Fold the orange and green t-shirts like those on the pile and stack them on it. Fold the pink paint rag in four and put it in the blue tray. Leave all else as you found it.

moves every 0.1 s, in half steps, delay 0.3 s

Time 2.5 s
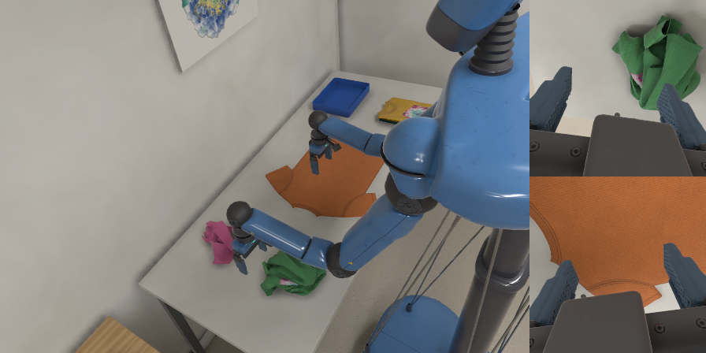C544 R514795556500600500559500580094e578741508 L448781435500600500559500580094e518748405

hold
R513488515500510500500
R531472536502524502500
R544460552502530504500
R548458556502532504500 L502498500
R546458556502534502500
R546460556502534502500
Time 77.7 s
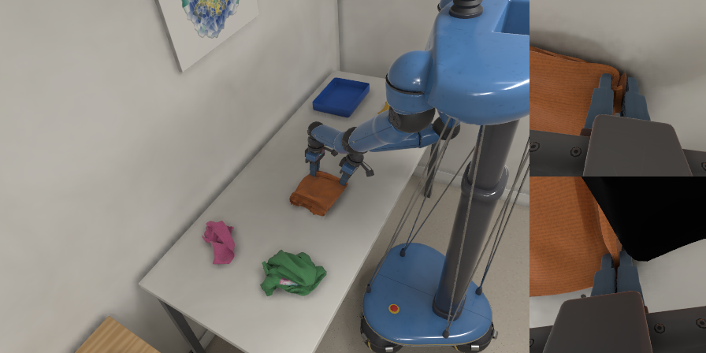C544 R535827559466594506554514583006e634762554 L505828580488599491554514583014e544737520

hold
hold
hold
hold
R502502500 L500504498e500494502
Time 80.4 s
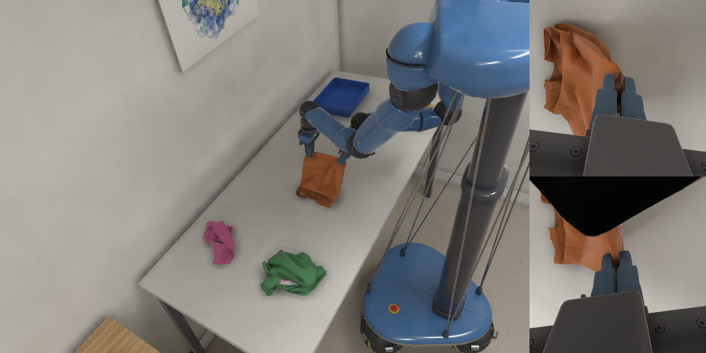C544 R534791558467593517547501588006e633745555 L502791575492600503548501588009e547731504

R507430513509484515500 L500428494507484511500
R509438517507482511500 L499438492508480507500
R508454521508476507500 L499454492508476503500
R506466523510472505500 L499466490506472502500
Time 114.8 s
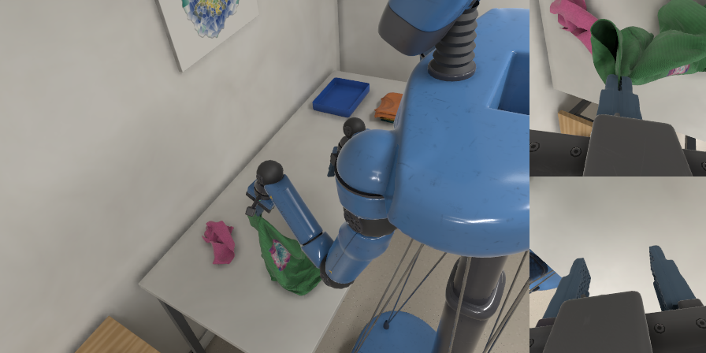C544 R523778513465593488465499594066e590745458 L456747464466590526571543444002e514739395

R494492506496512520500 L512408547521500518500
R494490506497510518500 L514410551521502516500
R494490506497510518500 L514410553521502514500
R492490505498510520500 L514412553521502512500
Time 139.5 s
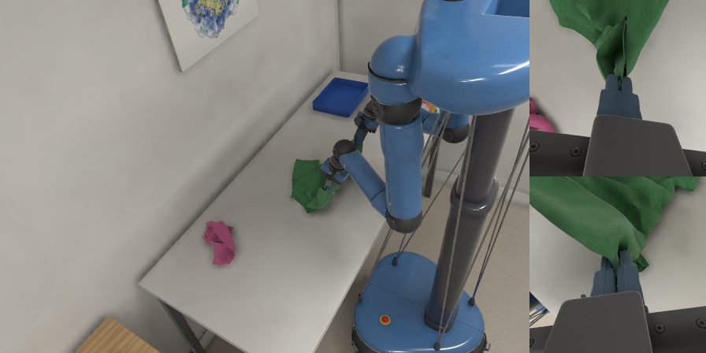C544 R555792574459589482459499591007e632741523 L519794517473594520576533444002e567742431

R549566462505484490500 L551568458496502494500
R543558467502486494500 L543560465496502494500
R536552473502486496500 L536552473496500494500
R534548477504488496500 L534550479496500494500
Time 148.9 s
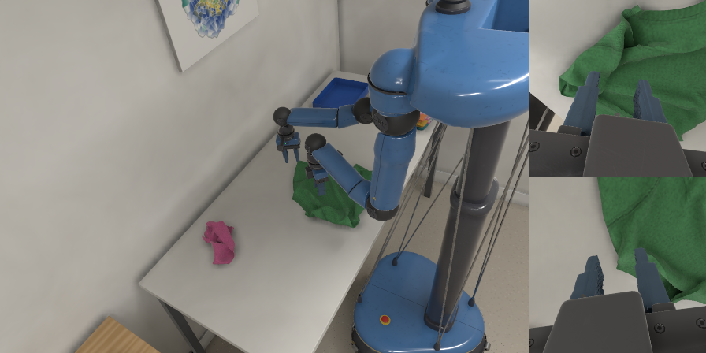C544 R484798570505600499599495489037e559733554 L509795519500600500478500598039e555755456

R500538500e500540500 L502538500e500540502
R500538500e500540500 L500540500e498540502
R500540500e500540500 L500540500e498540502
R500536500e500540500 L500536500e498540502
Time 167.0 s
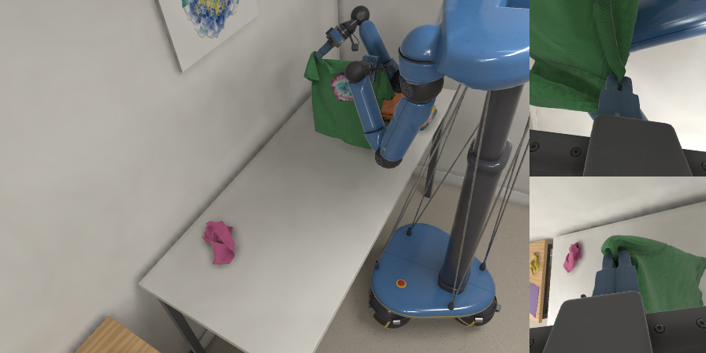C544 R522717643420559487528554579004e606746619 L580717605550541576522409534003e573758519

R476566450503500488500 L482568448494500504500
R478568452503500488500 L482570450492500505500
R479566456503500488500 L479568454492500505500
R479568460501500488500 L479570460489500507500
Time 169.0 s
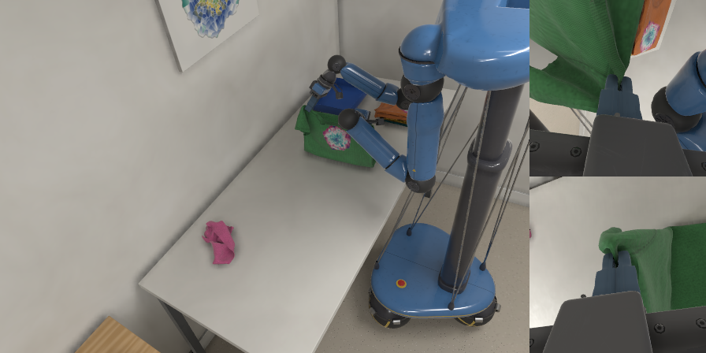C544 R506764615442581491542539582004e607753598 L565764576542564565534423554003e593762489

B500508500
B500518500
B500529500
L495498492500502500500 B500538500
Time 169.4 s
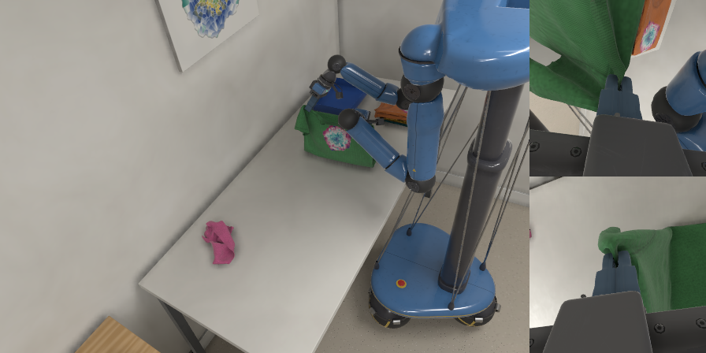C544 R506764615442581491542539582004e607753597 L565764576542564564534423554003e592762488

B500545500
L497500492500500500500 B500550500
B500552499
B500553499
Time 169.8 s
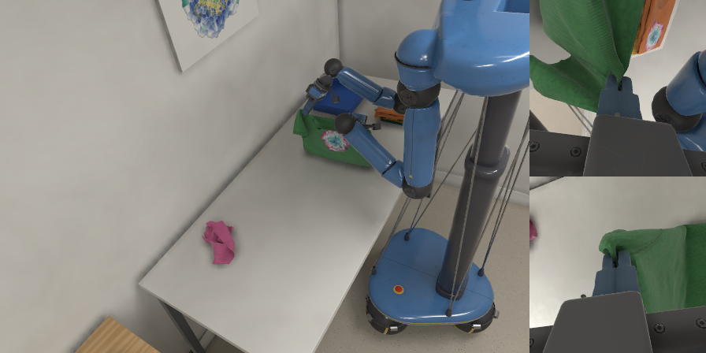C544 R499763603442581491542540582004e598753584 L558764565542565564535424554003e583762476

B500552500
B500550500
B500546500
B500540500
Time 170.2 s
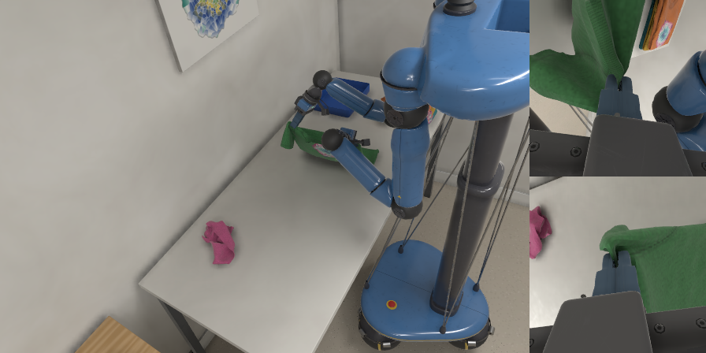C544 R486764583442581491542539582004e586753564 L545764544542564564535424554003e571762455

B500532500
B500522500
B500512500
hold
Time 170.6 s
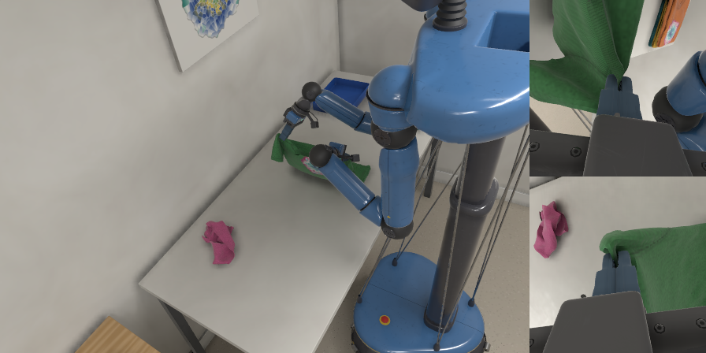C544 R475764566442581491542539582004e576753549 L534764527542564564535423554003e561762440

hold
hold
hold
hold
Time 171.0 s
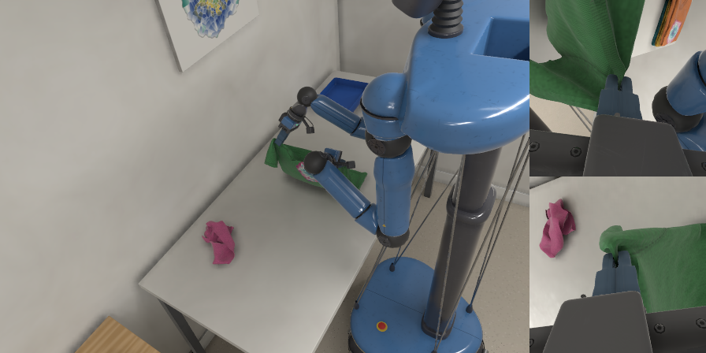C544 R472764562442581491542539582004e574753546 L532764524542564564535423554003e560762438

hold
hold
hold
hold
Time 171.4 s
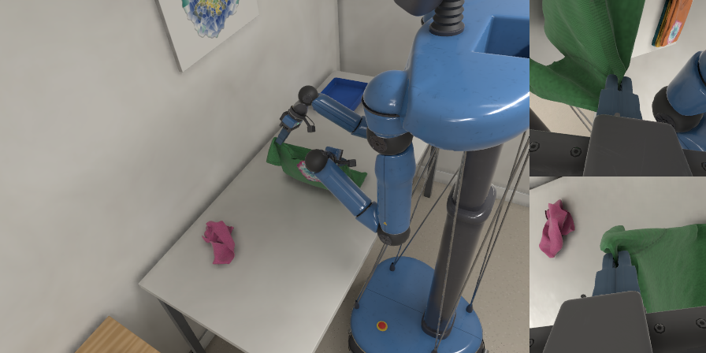C544 R473764563442581491542539582004e574753546 L532764524542564564535424554003e560762438

hold
hold
hold
hold
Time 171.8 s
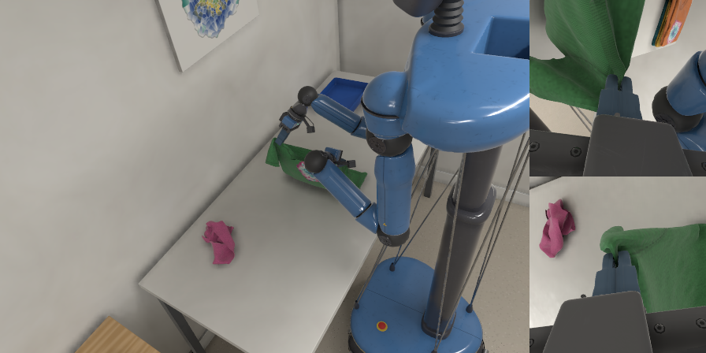C544 R473764563442581491542539582004e574753546 L532764524542564564535424554003e560762438

hold
hold
hold
hold
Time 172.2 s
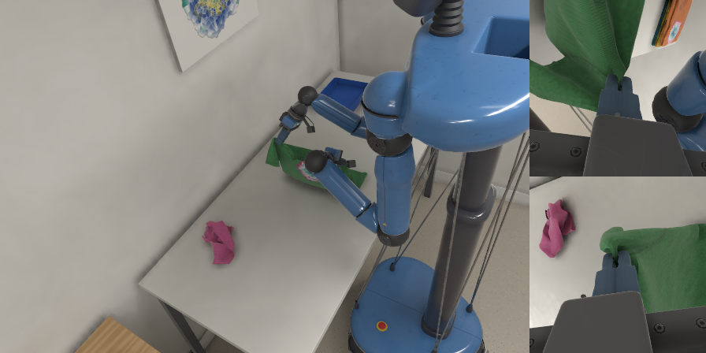C544 R473764563442581491542539582004e574753546 L532764524542564564535424554003e560762438

hold
hold
hold
hold
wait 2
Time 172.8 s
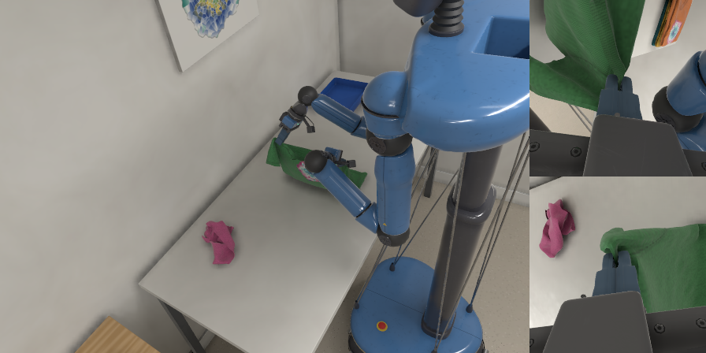C544 R473764563442581491542539582004e574753546 L532764524542564564535424554003e560762438

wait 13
R489534481500500496500 L489534481492500505500
R479568464499500492500 L481568464483500511500
R473580458499498490500 L477578458481500515500
R473578458501498490500 L475578456479500514500
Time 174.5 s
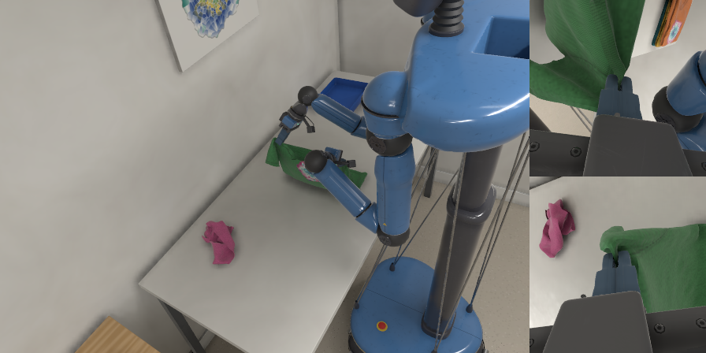C544 R472766561443582491543539582004e574753545 L531767522541567562536426556003e560762437

R475578458501500492500 L475578456479500514500
R475576458499500492500 L477576458479500514500
R477572460498500494500 L479574460479500512500
R479568462498498496500 L479572460479500512500
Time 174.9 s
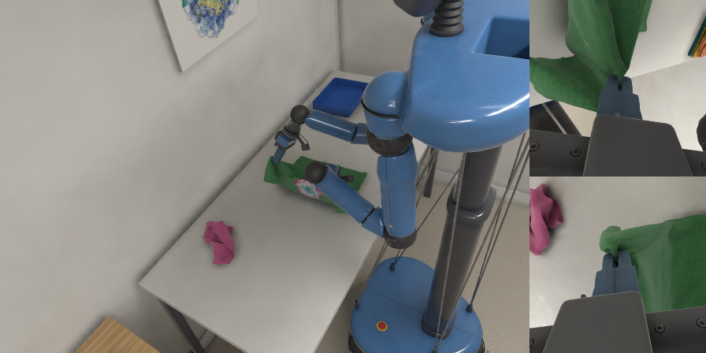C544 R466785552449586490545536582004e572753542 L526784513533579551543439566003e565761434

R479570462498498496500 L479570460479500514500
R477568462498500498500 L479568460479500514500
R481566464498500498500 L481566462481500513500
R482562469 L482564467483500511500
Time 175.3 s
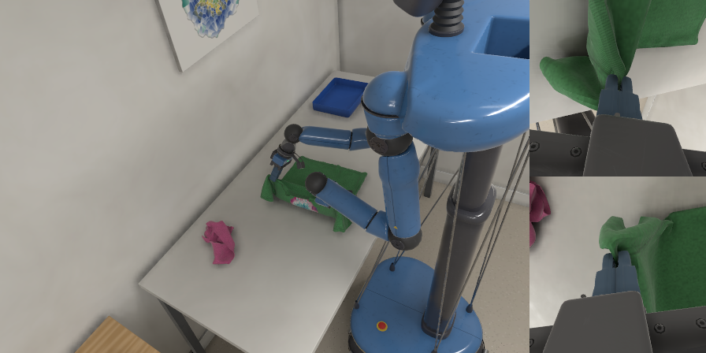C544 R461801543453588489546535582004e567750540 L521801504525589538549454574003e567760432

R484558471498500500500 L484560469485500509500
R486552475498500500500 L488554473487500509500
R491530485 L493532483491500507500
hold
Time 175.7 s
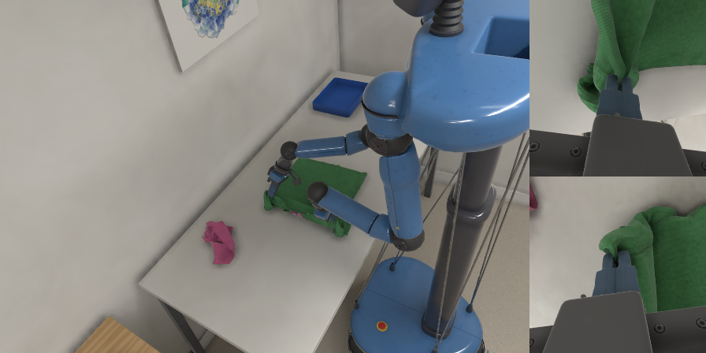C544 R456815536455588487546535581004e561747538 L517815497518595527552468579003e569760431

R500498500
hold
hold
hold
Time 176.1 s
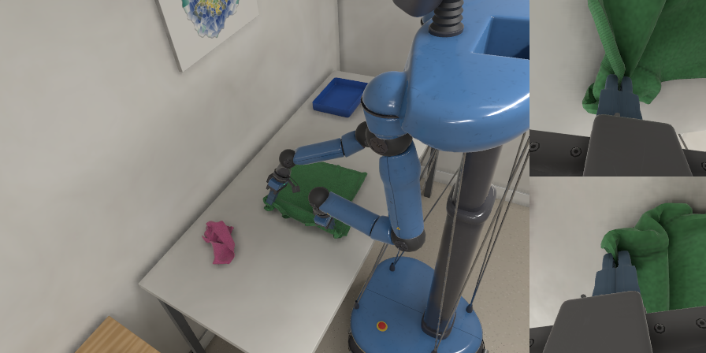C544 R455819534455588487546536581004e558745537 L516819494515596523553473580003e569760431

R498500500 L498500500
R496502500
hold
hold
hold
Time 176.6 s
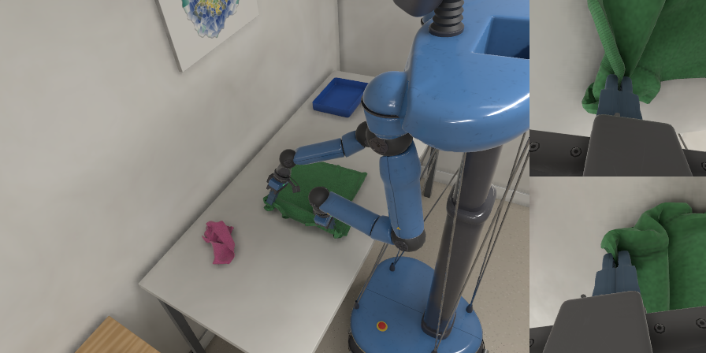C544 R455819534455588487546536581004e558745537 L515819495515596523553473580003e569760431

B500503500
B499512500
L498500498 B498524501
B498535501
B498541501
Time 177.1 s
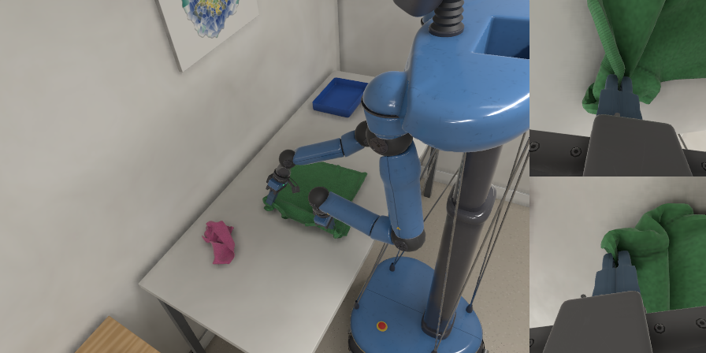C544 R455820533455588487546536581004e557744535 L515819494515596523553473580003e568760429

B498541501
B498535501
B498524500
B499510500
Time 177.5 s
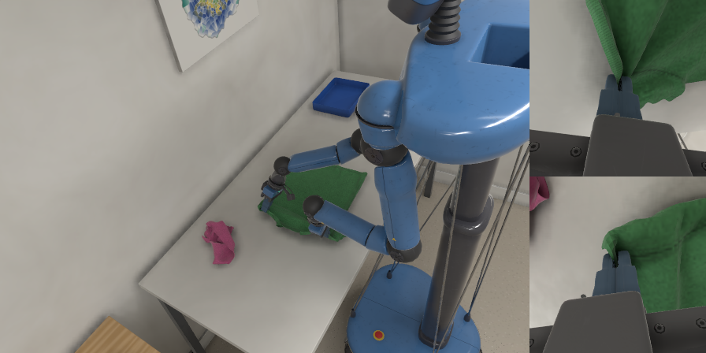C544 R447820519455588487546536581004e548744520 L507819480515596523553473581003e560760414

hold
hold
hold
hold
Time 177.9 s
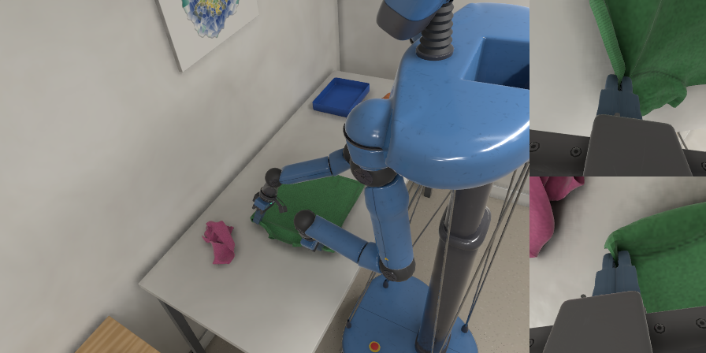C544 R442820510455588487546535582004e545744514 L502820471515596524552472580003e557760408

hold
hold
hold
hold
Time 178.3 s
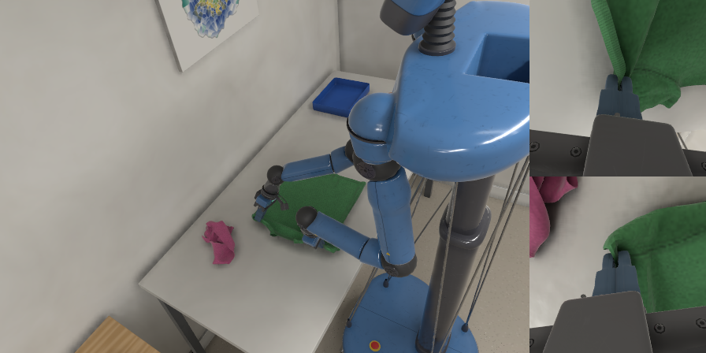C544 R443820512455588487546536581004e546744515 L503819473515596523552473581003e557760409

hold
hold
hold
hold
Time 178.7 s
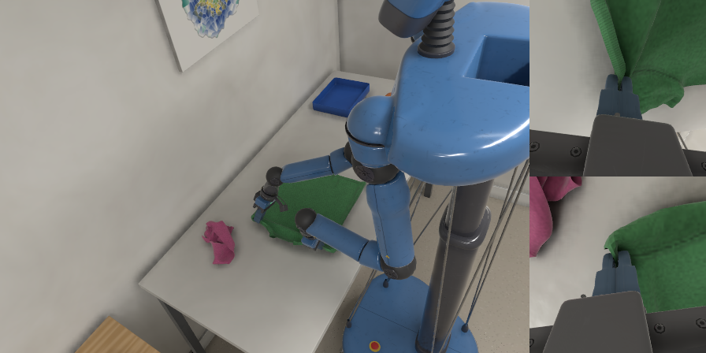C544 R442820511455588487546536581004e545744515 L503819472515596523552473581003e557760409

hold
hold
hold
R500500500
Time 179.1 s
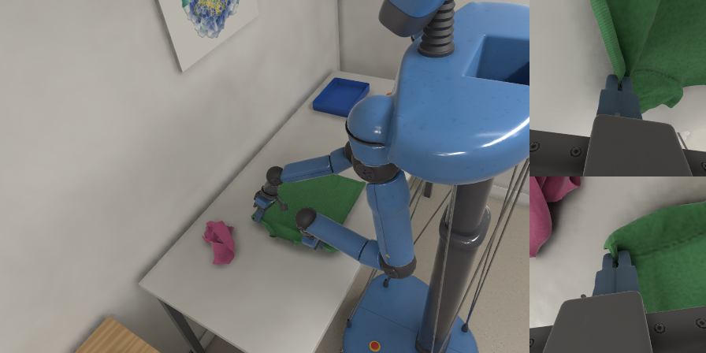C544 R442820511455588487546536581004e545744515 L503819472515596523552473581003e557760409

R500510500e500510500 L500510500e500512500
R500524500e500526500 L500524500e500524500
R500530500e500532500 L500530500e500532500
R500520500e500524500 L500520500e500524500
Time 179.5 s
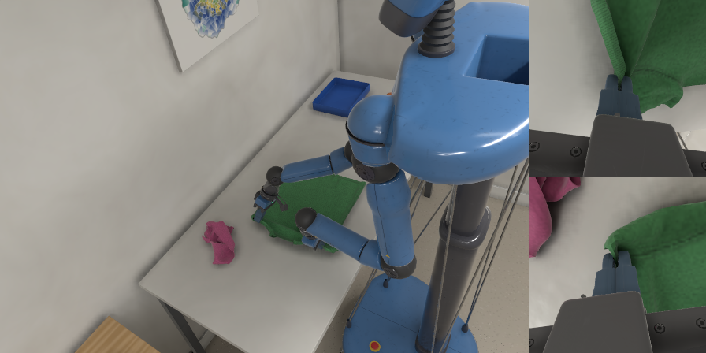C544 R442820511455588487546536581004e545745515 L503820472515596523552473581003e557761409

hold
R500500500
hold
hold
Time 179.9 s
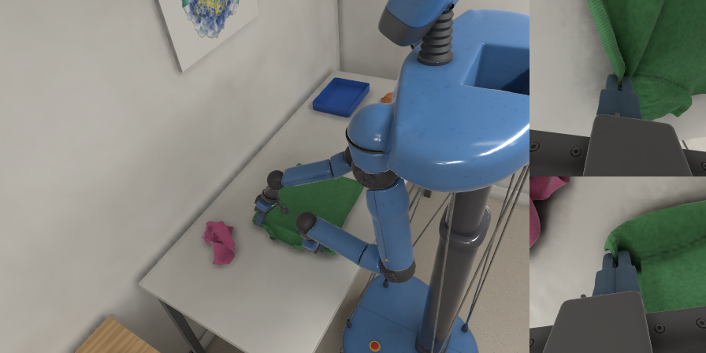C544 R442825511455588487546536581004e546750515 L503825472515596523552473581003e557766409

hold
R500500500500500500519 L500500500500500500520
hold
hold
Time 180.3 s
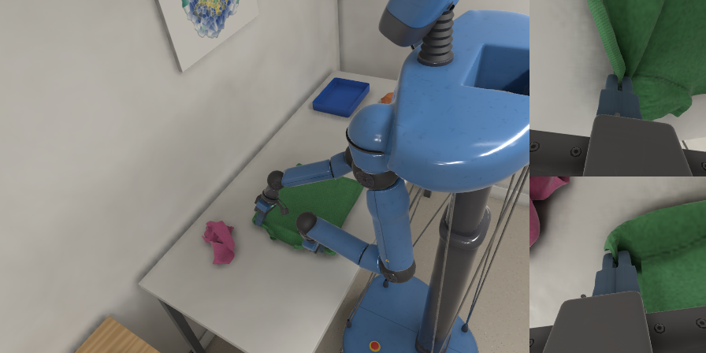C544 R442825511455588487546536581004e545750515 L503825472515596523552473581003e557765409

hold
hold
L500500500
hold
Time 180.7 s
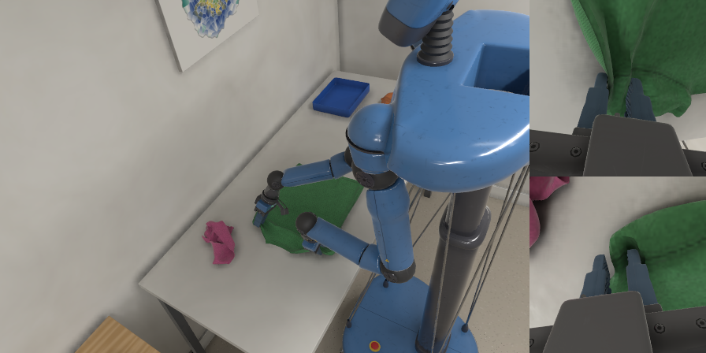C544 R442825511455588487546536581023e545750515 L503825472515596523552473581023e557765409

hold
L500500498
R494500494 L495506492492500505500
R489498487 L487514485483500511500
R485498481 L484512479483500509500
R482500477 L484506475487500507500
R482502473 L484504473489500507500
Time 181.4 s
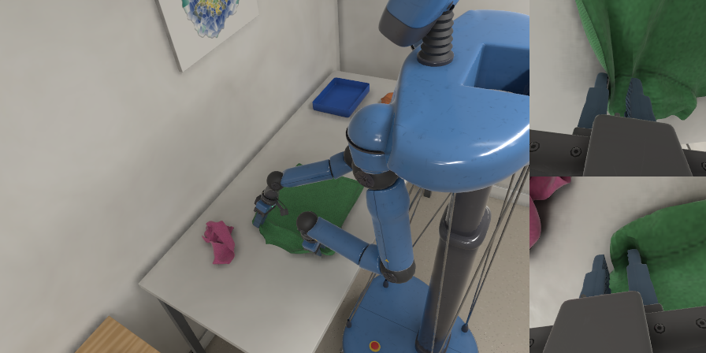C544 R441825510455588487546536581023e544749514 L502826470511598517553480582023e556766408

R484498473 L484502473492500505500
R488492477500500498500 L486492477494500506500
R489484481 L489482481494500506500
R493472487500500498500 L493464487
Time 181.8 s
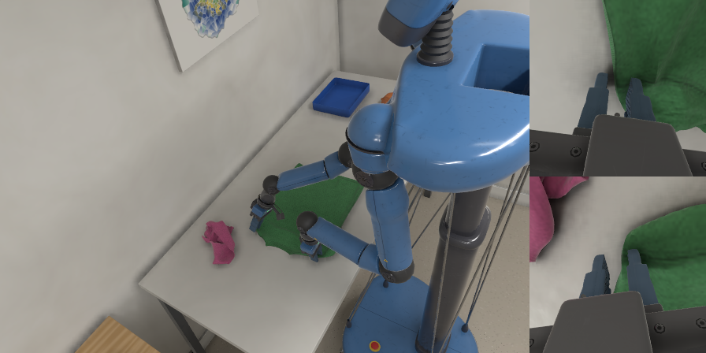C544 R437825504455588487546536581023e539744512 L498828465506599509554489583023e556766409

R498458494500500496500 L497450492
R510456505502496494500 L496448496500506500500
R521460518506492494500 L494454496500512502500
R537470535510486495500 L488462495498520504500
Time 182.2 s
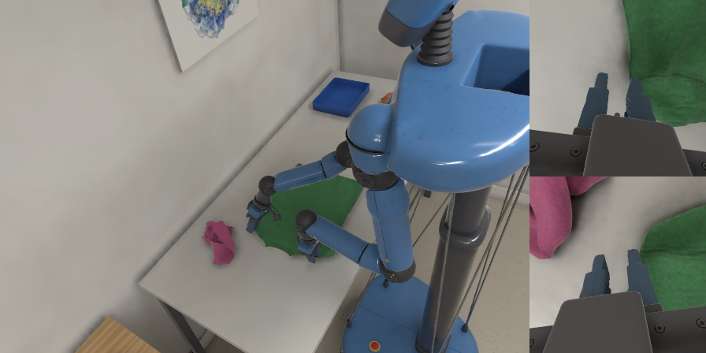C544 R436819501457589487547535581023e538744510 L496820461504600506554493584023e557765409

R548476550513480493500 L486472495498528504500
R554480558513478493500 L484476497500532504500
R556480558513478493500 L484476497500532506500
R558482559515476493500 L484476495500532506500
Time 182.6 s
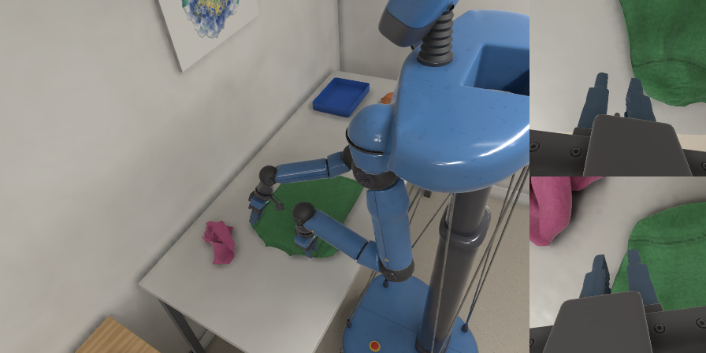C544 R443812508462592489539526588023e545750513 L494812460502600505566495575023e556766410

R556480558515476493500 L485476493500532506500
R554480558515478491500 L484476495498532506500
R554480558515478491500 L484476495498532506500
R556480558515478493500 L484476495500532504500
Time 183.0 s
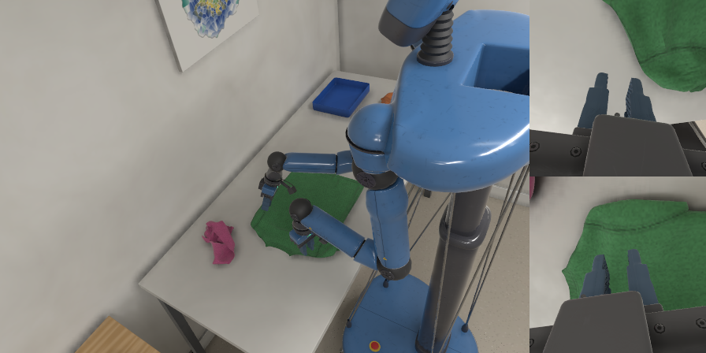C544 R456807521468595493524515596023e554755517 L490806459499600505583498556023e555766412

R556480558515478493500 L484476495500532504500
R556480558515478493500 L486476495500532506500
R554478558515478493500 L484476495500532506500
R554478558515478491500 L484476495498532506500
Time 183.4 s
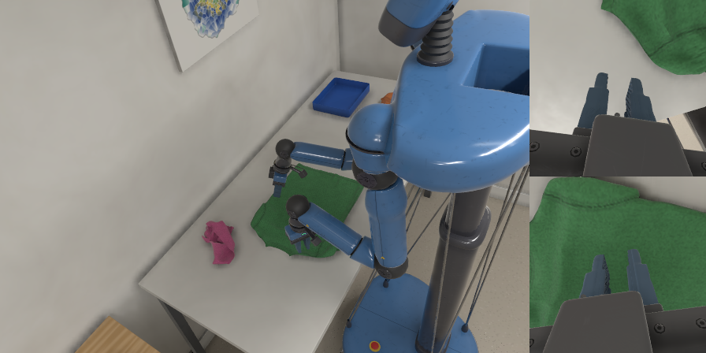C544 R468803534474597498508504600023e561759520 L487801458497600505594502533023e552767414

R552480556513480491500 L486476497498530506500
R533488537508486495500 L490484499500520504500
hold
L500500498
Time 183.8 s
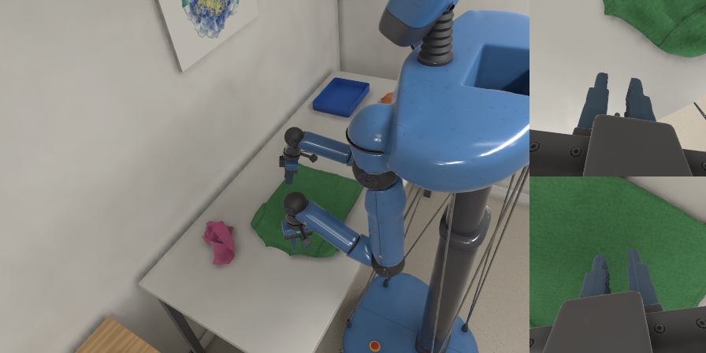C544 R480798547479598505491493599023e566761522 L483796457493600505599506509023e550767415

hold
hold
R500498500
R520502502502494500510 L510504505500504500513
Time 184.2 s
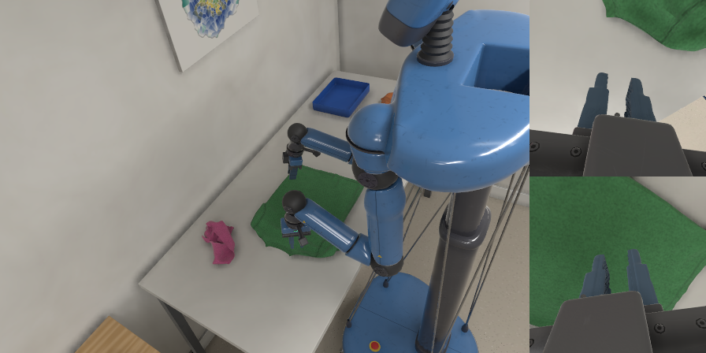C544 R482798548480598506488492599023e567761522 L483795457493600505600507506023e550767416

R558512506502482496500 L529510510498514500500
R588518509504472494500 L545516515498520502500
R598518507504468494500 L551518518500522504500
R600518508504466494500 L551518516500522502500
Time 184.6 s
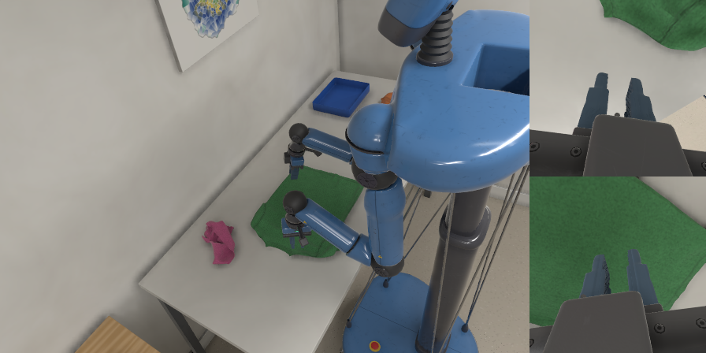C544 R487799549481598505482491598023e572763521 L486796458493600505600507501023e552767414

R598518509504466494500 L549518516498522502500
R596520509504468494500 L547520516498522502500
R594520509504468494500 L547520518500522500500
R596520509507468492500 L549518518500524500500
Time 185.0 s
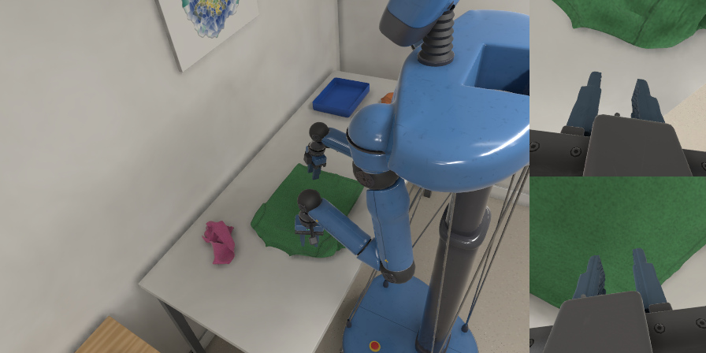C544 R509803551484599504457489590033e589767517 L497801462492600505598509484036e557765406

R596520509507468492500 L549518518498524502500
R596518509504468494500 L549518516498522502500
R598518509504468494500 L549518516500522502500
R596520509505468492500 L547518518500522500500
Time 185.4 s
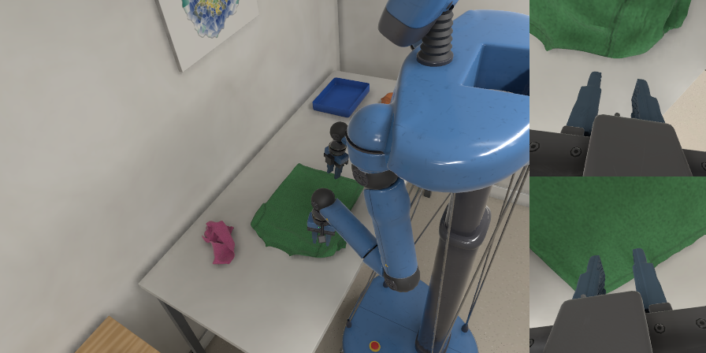C544 R530807553487599505436488576033e604767509 L507805466491600505594510467036e557764399

R595520511507466492500 L547518518498522500500
R578516508504472494500 L539516513498518500500
R538506503 L520508506500510500500
hold
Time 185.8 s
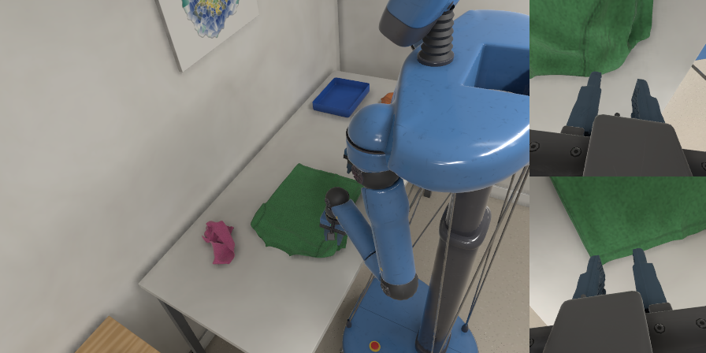C544 R552812555490599505419489557033e615765497 L518809469491599505587510451036e553763393

hold
hold
R496516500500500498500 L509518513500500498494
R494532496498500496500 L520538522498500498500
